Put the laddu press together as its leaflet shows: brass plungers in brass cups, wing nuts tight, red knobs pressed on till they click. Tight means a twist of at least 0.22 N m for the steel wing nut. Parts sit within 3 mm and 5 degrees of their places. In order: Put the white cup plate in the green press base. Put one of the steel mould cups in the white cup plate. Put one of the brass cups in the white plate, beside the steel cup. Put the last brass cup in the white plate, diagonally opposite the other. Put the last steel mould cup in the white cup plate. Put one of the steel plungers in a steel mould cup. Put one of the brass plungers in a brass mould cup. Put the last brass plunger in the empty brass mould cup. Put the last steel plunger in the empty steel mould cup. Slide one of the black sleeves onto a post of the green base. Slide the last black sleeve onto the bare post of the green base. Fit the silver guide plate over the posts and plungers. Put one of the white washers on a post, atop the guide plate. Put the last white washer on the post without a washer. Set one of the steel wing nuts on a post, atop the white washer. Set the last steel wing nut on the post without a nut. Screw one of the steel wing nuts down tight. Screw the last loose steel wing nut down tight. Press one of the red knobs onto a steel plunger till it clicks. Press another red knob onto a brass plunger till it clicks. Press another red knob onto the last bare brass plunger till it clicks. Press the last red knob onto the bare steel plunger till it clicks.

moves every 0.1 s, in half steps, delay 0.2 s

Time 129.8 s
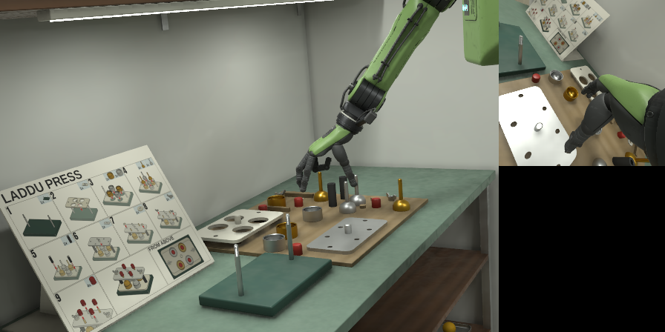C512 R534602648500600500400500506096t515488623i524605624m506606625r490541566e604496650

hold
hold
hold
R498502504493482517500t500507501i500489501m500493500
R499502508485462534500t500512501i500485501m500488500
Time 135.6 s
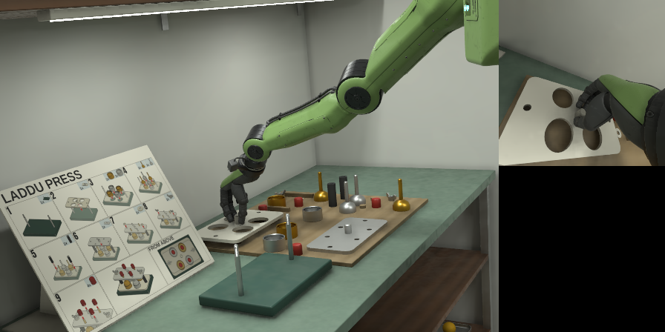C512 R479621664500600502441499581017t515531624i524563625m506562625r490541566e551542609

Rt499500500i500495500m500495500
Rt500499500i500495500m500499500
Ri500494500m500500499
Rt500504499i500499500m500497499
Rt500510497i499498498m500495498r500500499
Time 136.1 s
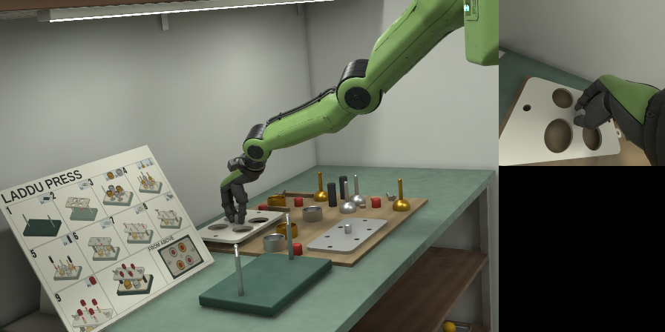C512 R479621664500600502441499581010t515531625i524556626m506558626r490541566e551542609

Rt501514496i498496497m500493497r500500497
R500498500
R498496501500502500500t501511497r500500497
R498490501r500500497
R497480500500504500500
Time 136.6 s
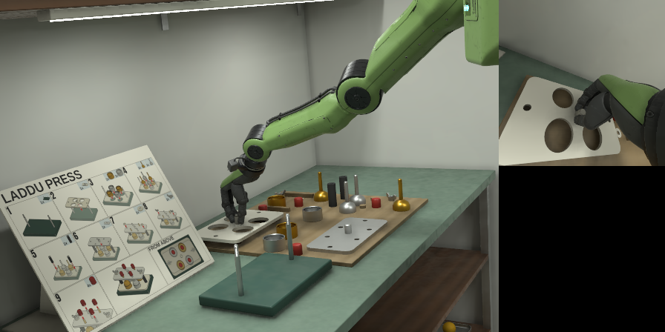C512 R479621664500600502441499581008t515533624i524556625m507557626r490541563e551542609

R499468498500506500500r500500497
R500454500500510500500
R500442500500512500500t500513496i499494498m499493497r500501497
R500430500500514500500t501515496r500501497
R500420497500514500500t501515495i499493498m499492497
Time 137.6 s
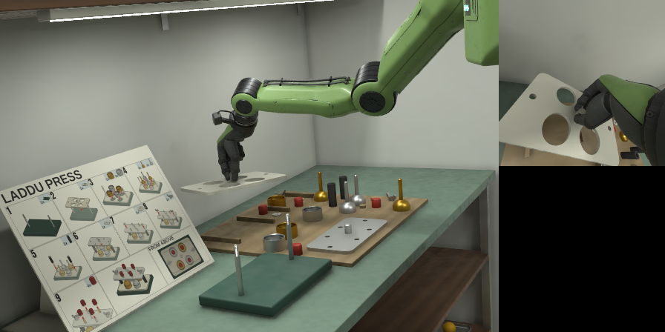C512 R479591663501600501458499591006t516535624i524555625m506557626r490542556e559545614

R511412458499506498500
R515420444
R517434432500498500500
R521450421500492500500
R524464412499486498500
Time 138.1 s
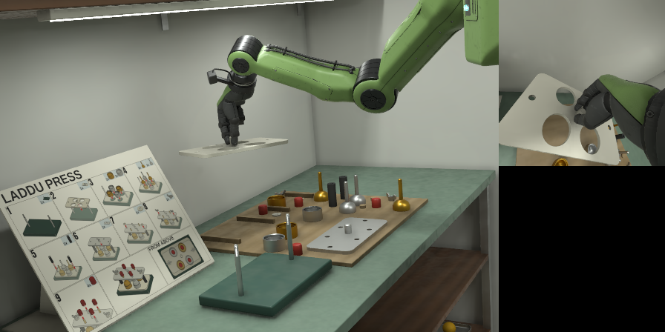C512 R482569653500600502464499593006t516535624i524555625m506557626r490543555e560543616

R526478405499480498500t498513496
R525486407499476498500
R521492412499474498500
R519496425499476498500
R515500441499480498500
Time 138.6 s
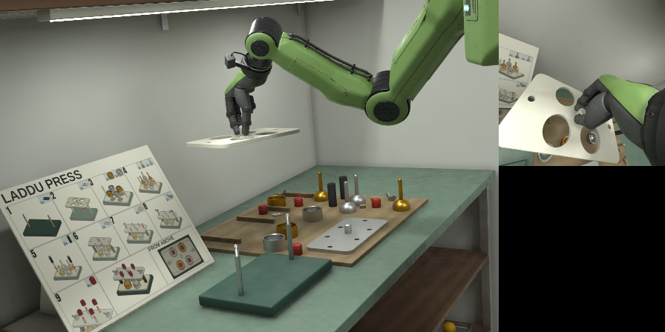C512 R489561631500600502450498587006t515534624i524555625m506557626r490543555e565550612

R508500458500486500500
R503500473500490500500
R502500485
R501498492499498498500
hold
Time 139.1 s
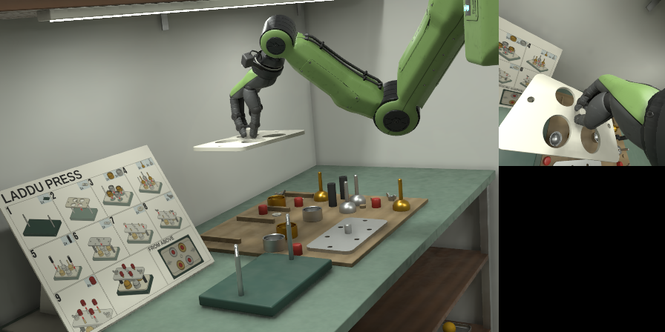C512 R492561619500600502438498579006t515534624i524555625m506557626r490543555e568555607

hold
R500500500
hold
hold
Ri498495498m500490495
hold
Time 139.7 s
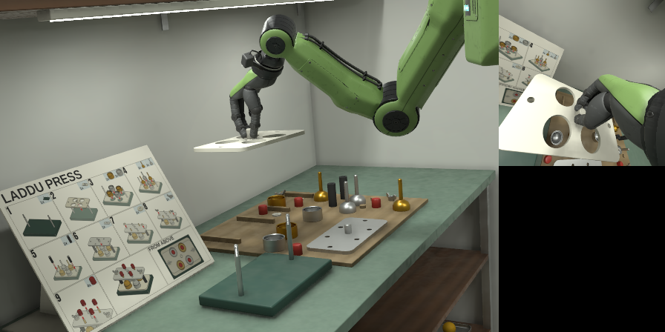C512 R492561619501600501438499579006t515534624i524555625m506557626r490543555e568555606

B500500504
B500500514
B500500529
R497498497 B500500544
B500500557
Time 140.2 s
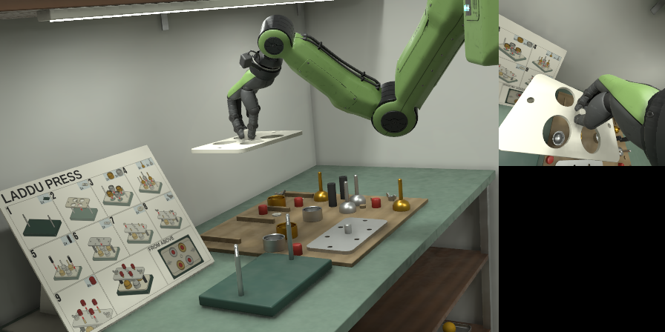C512 R490561616500600501436499577006t515534624i524555625m507557626r490543555e567555606

B500500567
R501498497 B500500572
R501498497 B500500574
B500500573
B500500568
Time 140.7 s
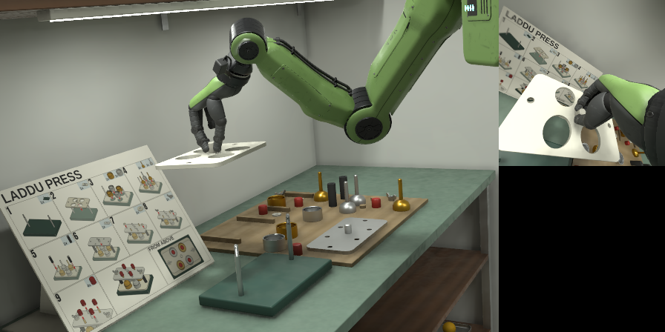C512 R472561585500600501420499561006t515534624i524555625m507557626r490543555e550555594

B500500560
R502498499501500502500 B500500549
R502498501 B500500535
B500500519
hold
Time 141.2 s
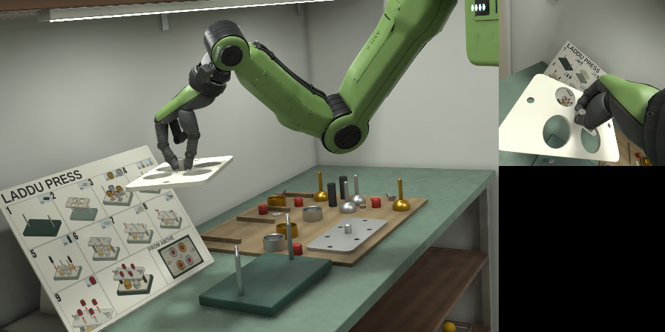C512 R461561552499600501409499541006t515534624i524555625m507557626r490543555e535555577

R500498502
hold
hold
hold
hold
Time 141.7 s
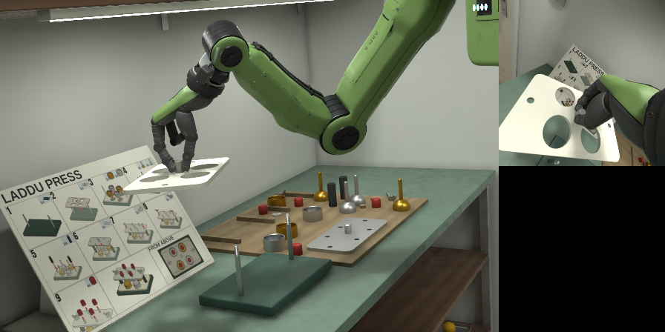C512 R461561549499600501408499540006t515534624i524555625m507557626r490543555e533555575

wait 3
Ri499496498m499489494
hold
R505498503500502500500
R508498506500504500500
R517498512500506500500
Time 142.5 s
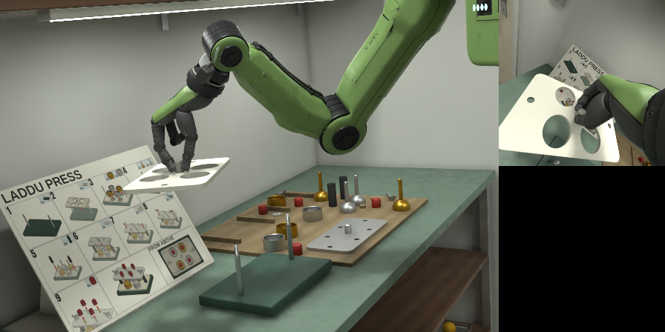C512 R461561549499600501408499540006t515534624i524555625m507557626r490543555e533555575

R529498520500510500500
R540500530502514502500
R549500536503516503500
R559502542506514507500
R568506548509510510500
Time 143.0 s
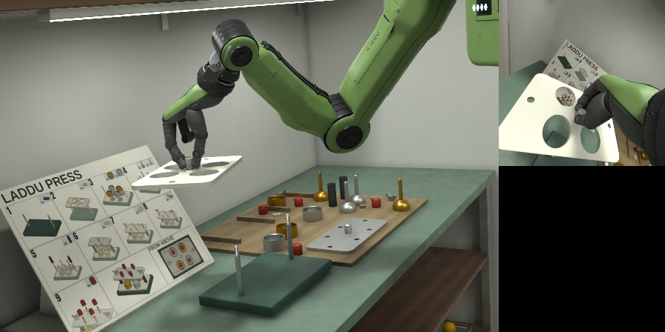C512 R466561554499600502412498547006t515534624i524555625m507557626r490543555e536555580

R574512553509510510500
R576520552508514506500
R566532546504518501500
R555544541500524498500
R540552530497526495500
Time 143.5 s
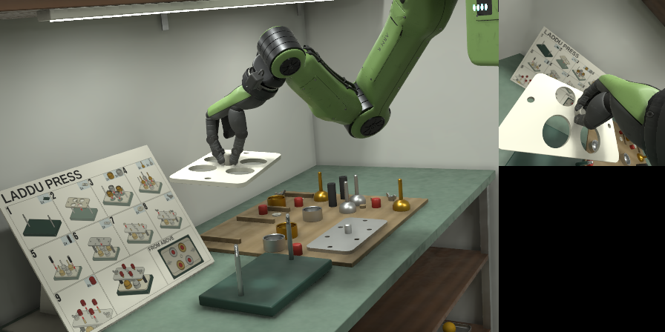C512 R484564567491599509418488556006t515534624i524555625m507557626r490543555e551552600

R525554521494526491500
R515550511492522492500
R510546506494518493500
R505544503495504495500t498514495i500497499
R504542501498488498500
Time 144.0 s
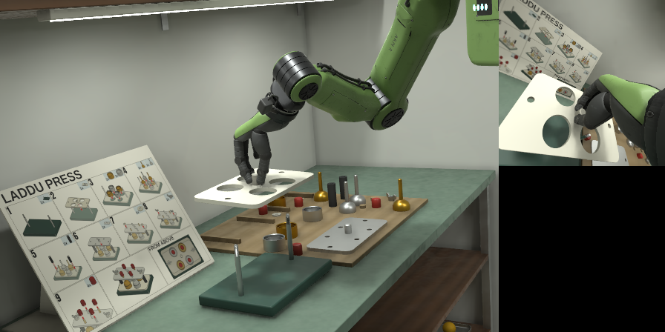C512 R493577574497600507432493573006t515534624i524555625m507556626r490543555e560551606

R504538501500476500500
R502534502500474500500
R502528500500480500500
R502522498500484500500
R500516498500488500500
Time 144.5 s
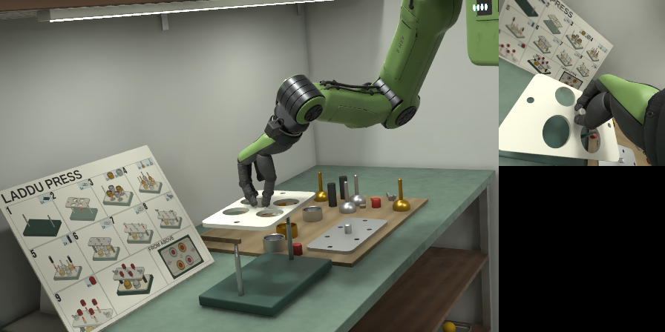C512 R494588575499600505425496566006t515534624i525555625m507557626r490543555e567551608

R500510500500492500500
hold
hold
hold
hold
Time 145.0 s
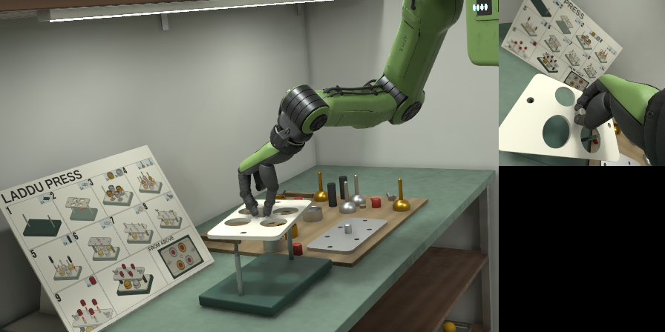C512 R494592575498600505419496558006t515534624i525555625m507557626r490543555e569549610

hold
hold
hold
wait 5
R500502498498504500500
R500506498496512499500
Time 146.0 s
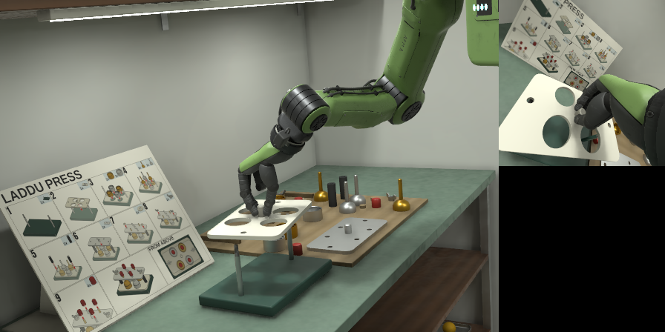C512 R494592575498600505419496558006t515534624i525555625m507557626r490543555e569549610

R500510500495520497500
R498510500495524497500
R498508500495520497500
R500508498498512498500
R502508500498506498500
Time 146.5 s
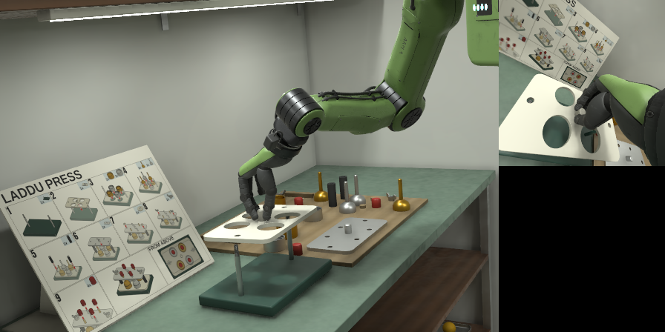C512 R494594575500600501428500570006t515534624i525555625m507557626r490543555e568552607

R500508500
R500508500
R500510500
R500510500500498500500
R500510500500494500500
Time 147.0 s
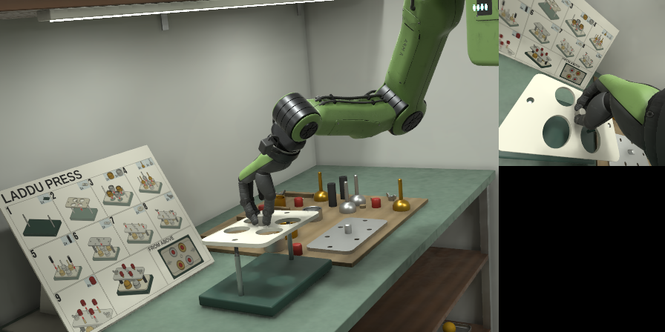C512 R494596575501600500431501573006t515534624i525555625m507557626r490543555e568554605

R500508500500486500500
R502504500502480502500
R502502500503474503500
R500502498503472503500
R500504498503474503500
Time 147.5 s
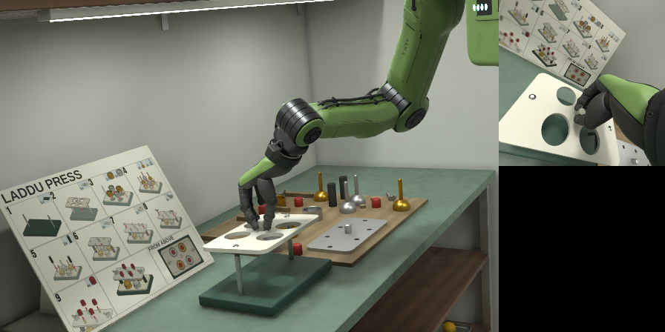C512 R494599575501600501424500564006t516534624i525555625m507556625r490543555e570553606

R502504498502478502500t496513496m499489494
R503504495502480502500
R503504495502480502500
R502506498502482502500t493513496m499490495
R502508498500488502500
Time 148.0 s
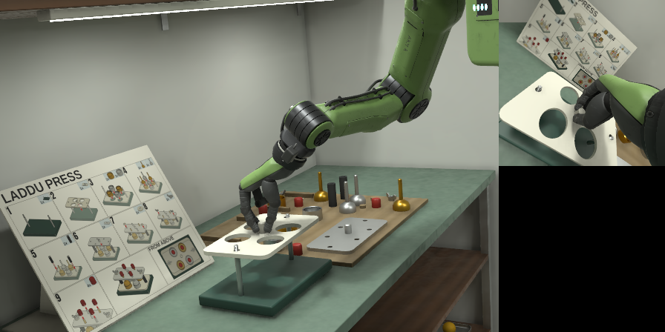C512 R494600575499600503413497548006t519534624i525556625m507555625r490543555e573549611

R502510498500492500500
R500510498500492500500
R500498500500502500500
R500498500
hold
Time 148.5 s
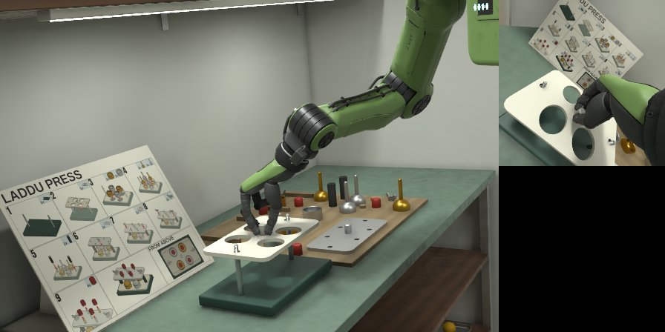C512 R494601574497600504408496538005t519535624i525556625m506555625r490543555e574547613

hold
hold
R500500498500498500500
R500498498
R500496498500502500500
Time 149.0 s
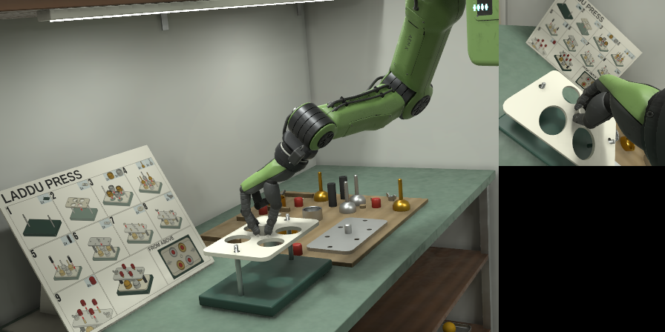C512 R494601575497600504409496540006t519535625i525556625m506555625r490543555e574548613

R500492500500506500500t492513495i498495499m500491495
R502490500500506500500
R500490498500504500500
R500494498
hold
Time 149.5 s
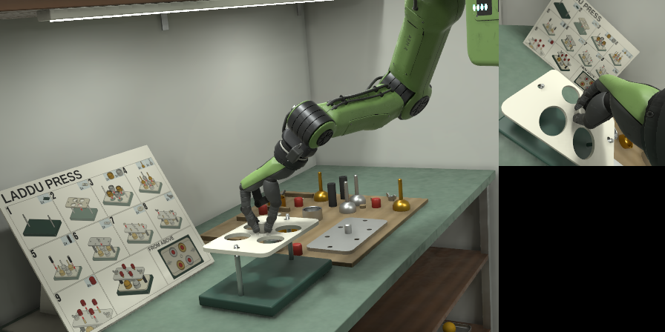C512 R494600575498600504410496543006t519535624i524556626m506555625r490543555e573548613

hold
hold
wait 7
R500504500502502498500
R500508502501504496500
R502510502
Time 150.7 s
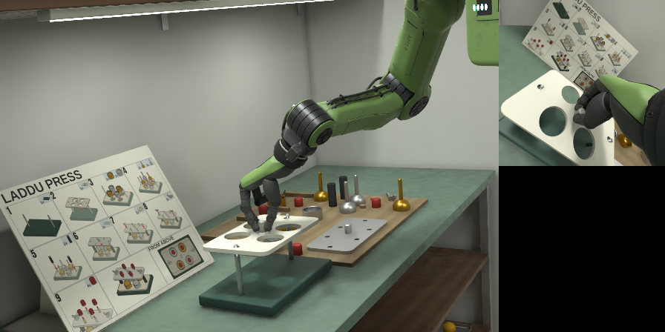C512 R494599575498600504410496544006t518534624i524556626m506555625r490543555e573548612

R502508500t492513495i499494498m499492495
R500510500500500498500
R500510500500498498500
R500510500500488500500
R500510500502480502500
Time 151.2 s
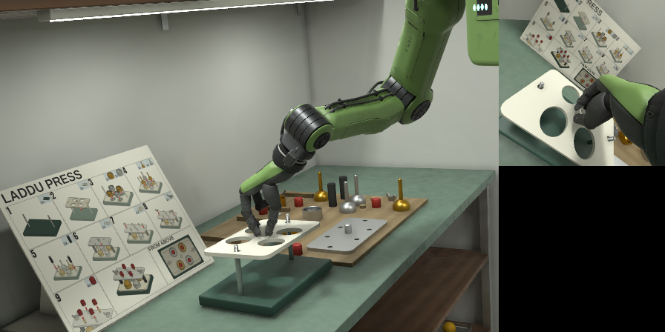C512 R494602575500600504411498546005t518535624i525556626m505555625r490543555e573550610

R502508500503474503500
R504508499503474503500
R502506500500484502500
Ri498493497m500493497
R500498498500498500500
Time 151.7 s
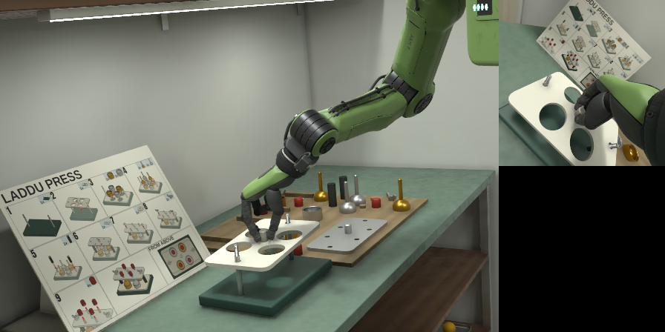C512 R495604575498600506405496530006t515535624i525557626m505555624r490543555e575547614

R502498498
hold
R500502500500498500500
R500506500500496500500
R502512500500492500500
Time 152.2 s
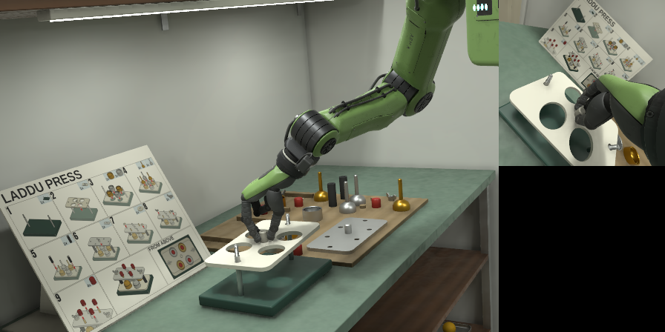C512 R495604575497600506404496528005t514535624i525557626m505555625r490543555e576546614

R502518500500490500500t500511497i497491497
R502526500500486500500t503511497m500495497
R504534499500482500500
R504540499500482500500t504512497i498490497
R502542498500484500500
